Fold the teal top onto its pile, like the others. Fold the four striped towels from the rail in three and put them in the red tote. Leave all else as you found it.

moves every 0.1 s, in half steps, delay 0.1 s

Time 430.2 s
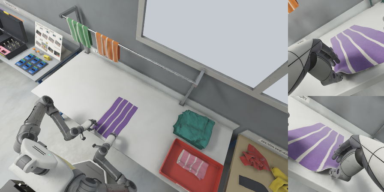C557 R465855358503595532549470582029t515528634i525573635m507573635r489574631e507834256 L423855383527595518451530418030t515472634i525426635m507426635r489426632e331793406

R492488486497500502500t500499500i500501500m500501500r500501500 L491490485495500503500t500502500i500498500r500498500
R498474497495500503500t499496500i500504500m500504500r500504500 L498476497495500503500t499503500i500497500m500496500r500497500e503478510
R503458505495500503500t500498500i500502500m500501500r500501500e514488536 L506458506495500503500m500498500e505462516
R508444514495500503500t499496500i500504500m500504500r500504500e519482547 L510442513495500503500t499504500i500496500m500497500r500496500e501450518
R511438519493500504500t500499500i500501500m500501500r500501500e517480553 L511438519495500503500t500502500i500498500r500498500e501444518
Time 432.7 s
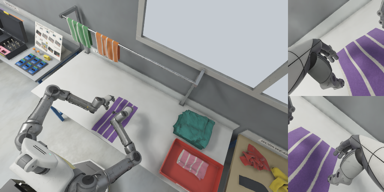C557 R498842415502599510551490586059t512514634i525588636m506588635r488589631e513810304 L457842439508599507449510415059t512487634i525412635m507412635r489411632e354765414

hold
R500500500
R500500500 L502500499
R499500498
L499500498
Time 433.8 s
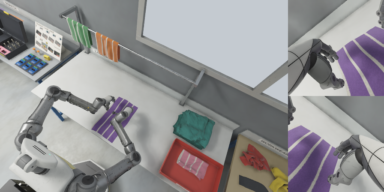C557 R499845415503600509551491586059t512513634i525589636m506589635r488589631e512811304 L458845440507600507449509415059t512487634i525412635m507412635r489411632e356767414

R509542504496502500500 L511540503499500505500
R508538505497500499500t500499500r500501500 L511538503t500501500i500499500m500499500r500499500
R506532503497500499500 L510532501499498503500
R505524501497500499500 L504524500
R503512498 L502512499
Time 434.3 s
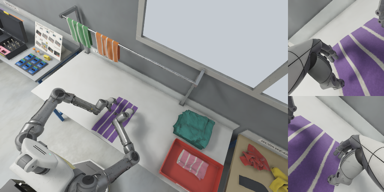C557 R501856417503600506551494586061t512512634i525589636m506589635r488590631e510813305 L461856441503600505449506414060t512487634i525411635m507411635r489410632e363773412

R499502498
R499498498 L499498498
hold
hold
R499502498 L499500498
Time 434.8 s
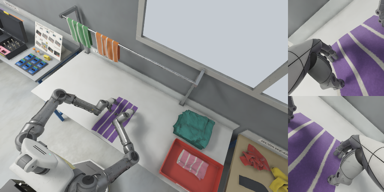C557 R502858417503600505551494586061t512512634i525589636m506589635r488590631e509814305 L461858441503600505449506414061t512488634i525410635m507411635r489410632e363774412

R499504498 L499504498
R499506498 L501506497
R499506498 L501506497
R498506497 L499506498
R498504497 L499506498
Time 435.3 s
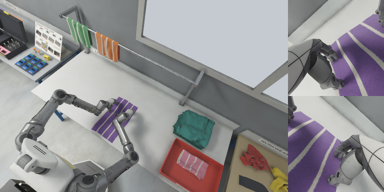C557 R502859417503600505551494586061t512512634i525589636m506589635r488590631e509814305 L461859441503600505449506414061t512488634i525410635m507411635r489410632e364775411

R499504498 L498506497
R499504498 L498506497
R499504498 L499506498
R499506498t500501500i500498500m500498500r500498500 L499508498t500498500i500502500m499502500r500502500
Rt500504500m500499500r500495500 Lt500496500i500503500m499501500r500505500
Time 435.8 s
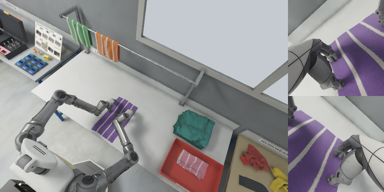C557 R502860417503600505551494586061t512512634i525589636m506589635r488590631e508815305 L461861441503600505449506414061t512488634i525410635m507411635r489410632e364776411

Rt501515498i499492499m500496499r500494500 L497506499500500500500t501485499i500508500m500504500r500506500
Rt500501500i500499500m500499500r500499500 Lt502474496i499514499m500507499r500505500
Rt500511499i499494500m500495500r500498500 Lt502474495i499513498m500508498r500504500
Rt499497500i500501500m500498500r501500500 Lt499507500i500497500m500501500r500499500
Rr500499500 L499502498t496520503m500497501
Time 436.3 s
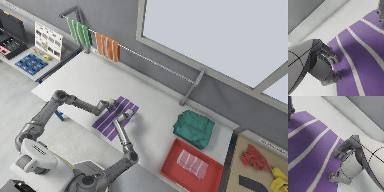C557 R502861417502600504551495586047t514520634i524583635m506585635r488585631e508815305 L461862441503600504449505414025t517464631i524425634m506419634r489417632e364777411

Rt499495501 L499500498t496522504i501490502
R501506497t499495501 Lt497518502i501497501
Lt498514501
Rt500499500i500499500m500499500r500498500 L496508498t499505500i500502499m500501500r500502500
Rt500502500r500496500 Lt500496500i499502499r500504500
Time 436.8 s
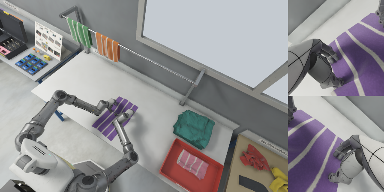C557 R502861417503600505551495586049t513519634i525585635m506584635r488585631e508815306 L461861441503600504449505414053t513485634i525415636m506415635r489415632e364777411

Rt501513498i500493499m500497499r500495500 Lt501483498i499508499m500503500r500505500
Rt500500501i500498500m500498500r500499500 Lt503469494i499515498m500507499r500504500
Rt500508499i500495500m500498500r500498500 Lt504459487i499520495m500510497
Rt499493501i500502501m500500501r500502500 L500506500t498511502i501494501m500499501r500498500
Rt499493501 Lm500495502
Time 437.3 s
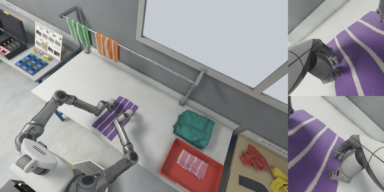C557 R502861417502600505551495586039t514525633i525580635m506581635r488581631e508815306 L461862441503600504449505414006t519451627i524434632m506424633r489420632e364777411

R500506496t499492501 Lt495529506i501485503m500492503
Rt499492501 Lt497519502m500497501
Rt499492501 Lt497515501i500499500
R501508497t499492501 Lt498513501m500501499
Rt499492501 Lt498511501
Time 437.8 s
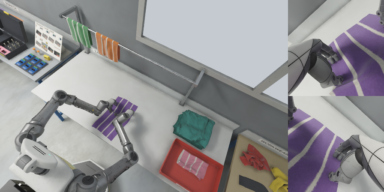C557 R502861417503600505551495586045t514521634i525582636m506582635r488582631e508815305 L461861441503600505449505414045t514479634i525417635m506417636r489418632e364777411

Rt500497501i500498500m500498500r500498500 Lt499503501i500502500m500503500r500502500
Rt500503500i500497500m500499500r500495500 Lt500497500m500501500r500504500
Rt501515497i500491498m500496499r500494500 Lt501482497i499509499m500504499r500505500
Rt502527493i499485497m500492498r500495500 Lt503467491i498517496m500509497r500504500
Rt500498500i500501500m500499500r500502500 L500506500t504462488i498520495m500511497r500503500
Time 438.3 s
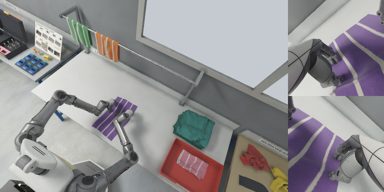C557 R502861416502600504551495586033t515528633i525575634m506579635r488577631e508815305 L461861441503600504449505414034t515473633i524424635m506421635r489422632e364777411

Rt498487503 L500502500t497514503i501493501m500498501r500497500
R498502497t496479504i501510502m500505502 Lt495526507i502485504m500492503
R500506496t497482503 L496500498t495530507i502482504m500490504
Rt497485502i500501500 Li501493501m500496501
R501508497t498487501 Lt498514502i500500499m500500499
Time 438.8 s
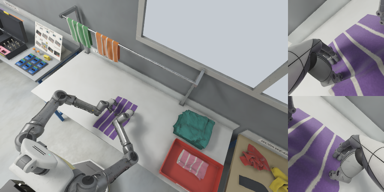C557 R502861417503600505551494586040t514524634i525580635m506580635r488580631e508815305 L461861441503600505449506414037t515472633i525418636m506419636r489420632e364777411

Rt499497501i500498500m500498500r500498500 Lt499506501i500504499m500504499r500502500
Rt500505500i500498500r500495500 L498510497t500499500m500502499r500505500
Rt502519496i499491498m500495498r500495500 Lt501488498i499507499m500503499
R501508497t503534490i499484496m500491497r500496500 L498508497t502477494i499512498m500505499
Rt503534488i499483495m500490497r500497500 Lt503471490i498515496m500507498
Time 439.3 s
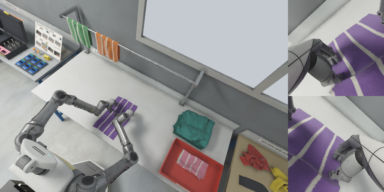C557 R501861416502600504551495586027t515531633i524573634m506576634r488575631e508815306 L461861441503600504449505414030t515470633i525424635m506423634r489424632e364777411

Rt497486503i501507502m500503501r500503500 Lt498511502i500496501m500500501r500498500
R498500497t495474507i501513504m500507503 Li501490503m500497502
Rt495473507i501514504m500509504r500503500 Li502487504m500495503
R501506497t497484503i500506501m500504502 L496506498t498513503
Rt498487502i500501500m501500500 Lt498511502i500500499
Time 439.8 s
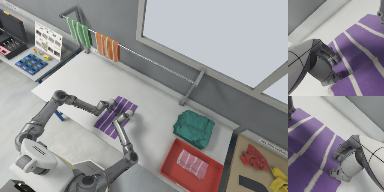C557 R502861417503600505551494586032t515529633i525578636m506578636r488577631e508815305 L461861441503600505449506414031t515469633i525422636m506423636r489423632e364777411

Rt499495501i500496499m500496499r500498500 Lt499506502i499505499m500503500r500502500
Rt500502500m500497499r500495500 L497508499t500500501i499505499m500502499r500505500
R500508496t501512498i499492499m500496499r500494500 Lt500492499i499508499m500504499r500507500
Rt502522494i499488497m500495498 L497506499t501483496i499511498m500505498
R502506499t502522494i499488497m500494498 Lt499503501i501500500m500501500r500501500
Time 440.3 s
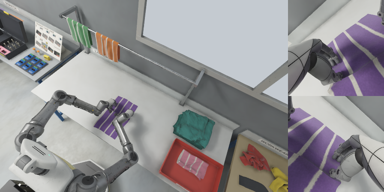C557 R502861416503600505551495586023t516534633i524572635m507574635r488572631e508815305 L461861441503600504449505414023t516467633i524429635m506426635r489428632e364777411

Rt502522492i499487496m500492498r500497500 Lt499506502i501497501r500500499
Rt500511496i499493498r500497500 Lt499503501i500499500m500501500r500503500
R498502497t499503499i500496499m500497500r500496500 L497504495t500495499i499506499m500504499
R499504498t498498501i500498500m500499501r500496500 Lt498508502i500500501m500501501r500498500
Rt498495503i500499501m500500502 Lt498512503
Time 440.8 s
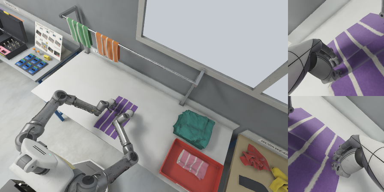C557 R502862417503600505551494586000t519549629i524564633m507567633r488567631e508816305 L461861441503600505449505414013t517460632i524433634m506430634r489432632e364777411

R499498498t498495503i500500501r500498500 L500500500t497515503i501496501m500499501
R499500498t498497502m500500501r500498500 Lt498514502
Rt499500500i500499500m500499500r500497500 Lt498512502
Rt499501500i500498500
Rt499501500 L496504498
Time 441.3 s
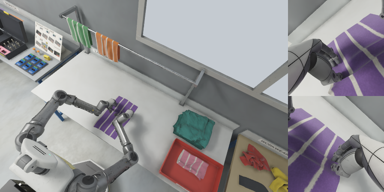C557 R502861417503600505551494586004t518545632i524563634m507566634r489563631e508815305 L461861441503600505449505414027t515471634i525429635m506429636r489428631e364777411

Rt499499500i501500500
Rt499497502i500501501m500500501r500499500
R499498498 L498502497i500499500m500499500r500499500
R499488498t498494502i500503501m500502501r500502500 L496492498t499505500
R499476498t498492501i501503500r500504500 L496482498t499505500i500498500m500498500r500498500
R498464497t498488501i501507500m500505500r500509500 L496468498t500500499
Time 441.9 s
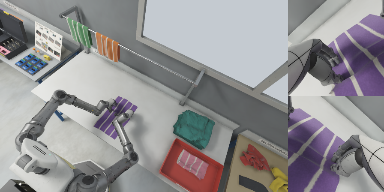C557 R502860417503600505551494586008t517541633i524564635m507566635r489563631e508815305 L461860441503600504449505414033t514477635i525428635m506428636r489427631e363776411

R497462495t499495500i500502500m500500501r500504500 L496464493t501497499i500498500m500498500r500498500
R497466495t499495500i500504500m500502500r500505500 L497466495t501496500
R494472494t500497500m500501500 L496474493t500499500i500497500m500497500r500497500
R492482491t499494501i500505501m500506500r500506500 L492484491m500497500
R489488486498500501500t500497500i500502500m500502500r500502500 L488490484498500501500m500498500
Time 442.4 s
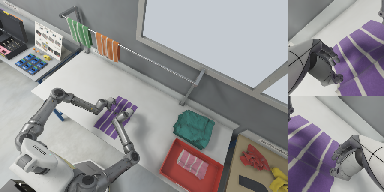C557 R501852416503600505551494586022t515532634i525570635m507570635r488571631e510813305 L460852440503600505449506414034t514475634i525424636m506424636r489424631e361772412

R486492476t499496500i500504500m500504500r500504500 L481492476t500503500i500497500m500497500r500497500e495490503
R479492468498500501500t500499500i500501500m500501500r500501500 L478492467498500501500t500501500i500499500m500499500r500499500
R475494461t499496500i500504500m500504500r500504500 L475494461t499504500i500496500m500496500r500496500
R473494458497500499500t500498500i500502500m500502500r500501500e508506482 L473494458498500501500t500501500i500499500m500499500r500499500
R471496455496500500500t499495500i500505500m500505500r500504500 L472494456t499504500i500496500m500496500r500496500
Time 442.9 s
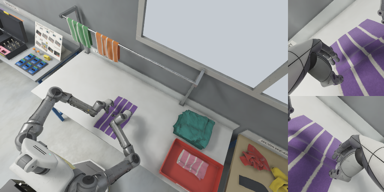C557 R496850408502600504551495586032t515526634i525575635m507575635r488576631e511815301 L455851432503600504449505414041t514478634i525421636m506420636r489420631e357770413

R472496456497500502500t500499500i500501500m500501500r500501500 L472496456497500502500t500501500i500499500m500499500r500499500
R473496458t499496500i500504500m500504500r500504500 L473498458t499504500i500496500m500496500r500496500
R475496461t500499500i500501500m500501500r500502500 L477498460t500501500i500499500m500499500r500499500e489492502
R476498468497500502500t499495500i500505500m500505500r500505500 L479496468499500503500t499504500i500496500m500497500r500496500e494492501
R482500473t500499500i500501500m500501500r500501500 L483498475t500501500i500499500m500500499r500499500
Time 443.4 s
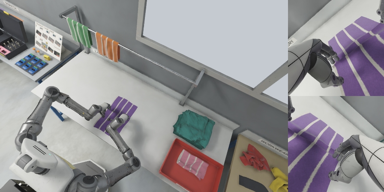C557 R489849398502600503551497586040t514523634i525579635m507579635r488580631e512818295 L448850422502600503449503414048t513481634i525417636m506417636r489416631e351769414

R486508480t499496500i500504500m500504500r500504500 L485508479497500502500t499504500i500496500m500496500r500496500
R488518484t500499500i500501500m500501500r500501500 L490518483t500501500i499500500m500499500r500499500
R490526487t499495500i500504500m500504500r500504500 L490526487t499504500i500496500m500496500r500497500
R493532488t500499500i500501500m500501500r500501500 L490532487t500501500i500499500m500499500r500499500
R494530490t499496500i500504500m500504500r500504500 L493530488t499504500i500496500m500496500r500496500
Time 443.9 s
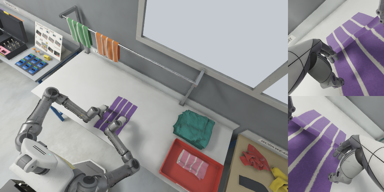C557 R486854393501600502551498586050t513518634i525584635m507584635r488584631e511821292 L444854417501600501449501414055t513485634i525413636m507413635r488413631e349772413

R495524491t499494500i500506500m500506500r500506500 L495524491t499504500i500497500m500496500r500496500
R494512494i500506500m500506500r500506500 L497514495i500497500
hold
R499498498
hold
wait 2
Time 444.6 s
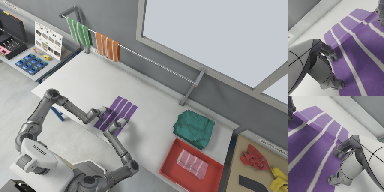C557 R485858392501600502551498586062t512512634i525590635m507590635r488591631e510823290 L444859416501600501449501414063t512489634i525410636m507409635r488409631e349776413

L499496498
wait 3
R499500498 L499500498
R499504498 L499504498
R499506498 L499506498
R499508498 L499506498
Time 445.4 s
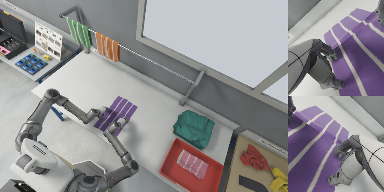C557 R485859392501600502551498586062t512512634i525590635m507590635r488591631e510824290 L444859416501600501449501414063t512489634i525410636m507409635r488409631e349776413

R501508497 L499506498
R501506497 L499508498
R499506498 L499508498
R499506498 L501508497
R499506498 L499510498t500500499
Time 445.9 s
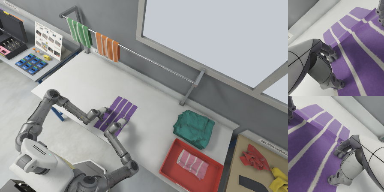C557 R485861392501600502551498586063t512512634i525590635m507590635r488591631e509824290 L444861416501600501449501414064t512489634i525410636m507409635r488409631e349778412

R500508500t500501500i500499500m500499500 L499508498
Rt500504500i500498500r500496500 L499508498500500500500t500497500i500502500m500503500r500502500
R499506498500500500500t501511499i500495500m500498500r500494500 Lt501484499i499509499m500505500r500506500
Rt501517498i499492499m500496499 Lt502470496i499517498m500509499
Rt501520497i499491499m500494499r500497500 Lt503463492i499520497m500511498r500506500
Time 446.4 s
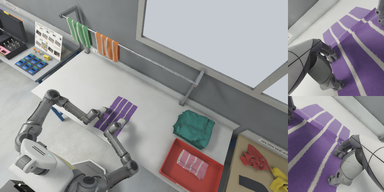C557 R485861392501600501551499586059t512513634i525588635m507590635r488587631e509824290 L444861416501600501449501414060t512488634i525412635m506411635r488411631e349778412

Rt501523496i499487499m499491499r500496500 L499506498t502474493i499515497m500511498r500507500
Rt500511499i500493500r500495500 Lt499494499i500507499m500508500r500509500
R498506497t499502500m500495500r500493500 Lt495527506i501485503m500494503r500499500
R499498498t496480503i501510501m500504501r500503500 L499498498t494531506i502477503m500487503r500493500
Rt496479503i501514501m501508502r500507500 Li502475502m500485503
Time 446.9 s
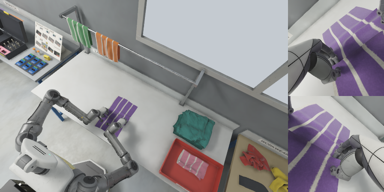C557 R485861392501600502551498586025t517537631i524575634m506580634r488580631e509825290 L444862416501600501449501414018t517461630i524430633m506424633r488421631e349778412

Ri501514501 Lt498512501i501484500m500489501
Rt498490500i500504500m500502500 Lt499507501i500492500
Rt499493500i500498500 Li499505500m500493501
Rt499494500 Li499509500
Lt499506500i500509500m500497501
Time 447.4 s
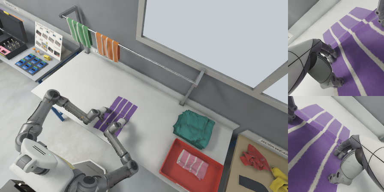C557 R485861392501600501551499586056t513515634i525588635m507586635r488587631e509824290 L444861416501600501449501414059t513483634i525405635m507411635r488413631e349778412

Li500504500m500498501
Lm500499501
Rt500499500
Lm500500501
hold
Rt500500501 L498504497m500500501
Lt500502500m500501500
Rt500501500
Rt500501500 Lt500501500m500501500
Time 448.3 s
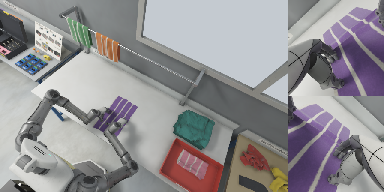C557 R485861392500600501551499586056t513514634i525586635m506586635r488587631e509824290 L444861416501600501449501414057t513486634i525413635m507412636r488413631e349778412

Rt500501500 Lm500501500
Rt500502500 Lm500502500
Lt500500501
hold
Rt500502500 Lt500499500
hold
Rt500503499 Lt500499500
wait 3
Lt500498500
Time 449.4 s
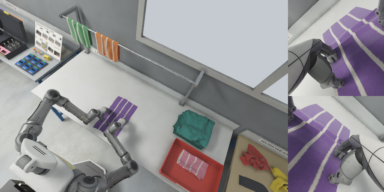C557 R485861392501600501551499586054t513516633i525586635m506586635r488587631e509824290 L444861416500600501449501414056t513486634i525413635m507414635r488413631e349778412

Rt500501501
Rm500500501
Rt500500501
Lt500498499
hold
Lt500498499
Rm500501500
Rt500499500 Lt500499500
Rm500501499
hold
hold
Rt500499499 Lt500500501
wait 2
Rt500498500m500499501
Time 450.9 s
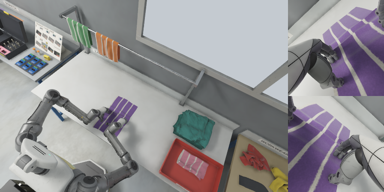C557 R485861392501600501551499586054t513516633i525586635m506587635r488587631e509824290 L444861416501600501449501414053t513483634i525414635m507414635r488413631e349778412

Lt500501500
hold
Rt500499501
hold
Rt500500501 Lt500501500
hold
Lt500502500m499499501
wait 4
Rt500500499 Lm500499500
hold
Lm501499500
hold
hold
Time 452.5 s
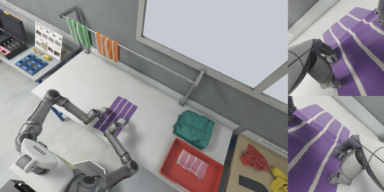C557 R485861392501600501551498586055t513515634i525586635m506586635r488587631e509824290 L444861416501600501449501414054t513484634i525414635m506414635r488413631e349778412

Rt500501500
hold
Rm500500499
hold
Rt500501501 Lm500499501
hold
Rm500500501
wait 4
Lm500498500
hold
hold
Rt500500499
hold
Rm500501500
hold
Lt500502501
Lm500499501
hold
hold
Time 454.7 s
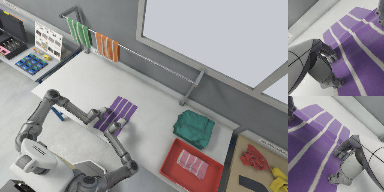C557 R485861392501600501551499586055t513516633i525586635m506586635r488587631e509824290 L444861416500600501449501414055t513484635i525414635m507413636r488413631e349778412

Rt500500501
Lm499500500
hold
Lt500501499
hold
Lm501500500
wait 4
Lm500501500
hold
hold
hold
Rt500500499 Lt500500501
hold
hold
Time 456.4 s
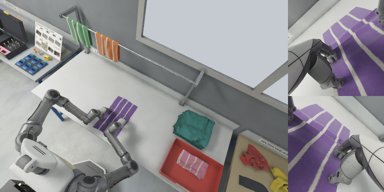C557 R485861392501600501551499586055t513516634i525586635m506586635r488587631e509824290 L444861416501600501449501414055t513485634i525414635m507414635r488413631e349778412

hold
hold
hold
Rt500500501m500500501 Lm500500501
hold
hold
Lm500499500
Lt500500499
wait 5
Rm500500499
Lt500500501
Lm500499501
hold
hold
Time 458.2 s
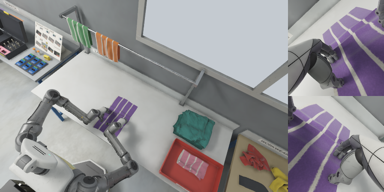C557 R485861392501600501551499586054t513516634i525586635m506586635r488587631e509824290 L444861416501600501449501414054t513484634i525414635m507414635r488413631e349778412

hold
hold
Rt500500499 Lm500498500
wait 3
Rm500500501
Rt500500501
Lt500500499
hold
hold
Rm500501500 Lm499500500
hold
hold
Lt500500501m500500501
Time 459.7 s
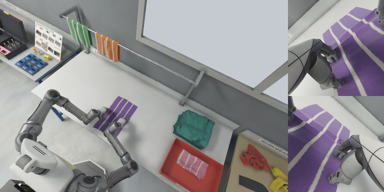C557 R485861392501600501551499586055t513516634i525586635m506586635r488587631e509824290 L444861416501600501449501414055t513485634i525414635m506414635r488413631e349778412

Li500501500
hold
hold
hold
Lm501500500
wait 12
Lm499500500
Lt500500499
hold
hold
Li500499500
Lm500499501
Rt500499499 Lt500499501
hold
hold
hold
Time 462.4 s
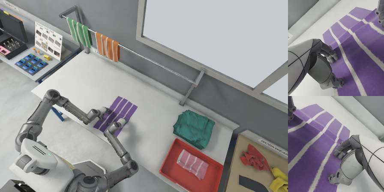C557 R485861392501600501551499586055t513515633i525586635m506586635r488587631e509824290 L444861416501600501449501414054t513484634i525414635m506414635r488413631e349778412

hold
Rt500500501 Lm501499500
hold
hold
hold
hold
hold
Lm500500501
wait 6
Lm499499500
hold
Lt500500499
hold
hold
hold
hold
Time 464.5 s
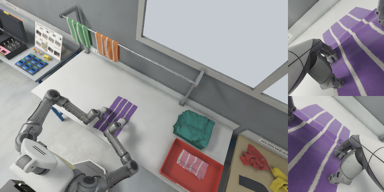C557 R485861392501600501551499586055t513515634i525586635m506586635r488587631e509824290 L444861416501600501449501414055t513485633i525414635m506414635r488413631e349778412

hold
Lt500500501m500499500
Rt500501500
Lm501499501
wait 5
Rm501500500
hold
hold
hold
Rm499500500
hold
Lm499500500
hold
hold
hold
Rm500500501
hold
hold
Lm501500500
hold
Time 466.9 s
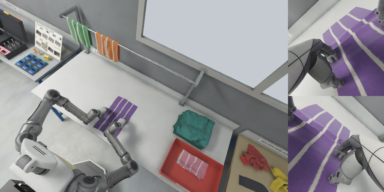C557 R485861392501600501551499586054t513516634i525586635m506586636r488587631e509824290 L444861416501600501449501414054t513484634i525414635m506414635r488413631e349778412

hold
Rm500501500
Lt500501500m500499500
hold
hold
hold
hold
Rm500501500
Rt500500501
Lm499500501
hold
Rt500499500
Rm500499500
Rt500499499
hold
hold
Lm500499500
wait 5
Lm501499501
hold
hold
hold
hold
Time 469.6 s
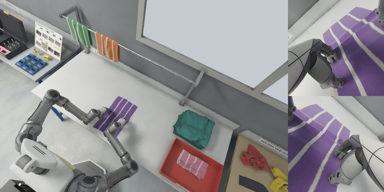C557 R485861392501600501551499586055t513515634i525586635m506586635r488587631e509824290 L444861416501600501449501414055t513484634i525414635m507413635r488413631e349778412

Rt500501500
hold
hold
Lm500498500
hold
Rt500500501
hold
hold
hold
Lm499499500
hold
hold
Rt500500499 Lm500500501
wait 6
Rm500501500
Lm501500500
Rt500500501
hold
hold
hold
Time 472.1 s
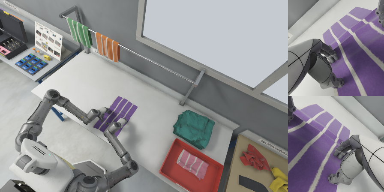C557 R485861392501600501551499586055t513516634i525586635m506587635r488587631e509824290 L444861416501600501449501414055t513485634i525414635m507414635r488413631e349778412

hold
Lm500501500
hold
Lm499501500
hold
Rt500500499 Lt500499500
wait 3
Lm500499500
Rm500499500
Lm500499501
Rt500500501
hold
hold
Lt500500501
Lm501499500
Rm500501500
Lt500501500
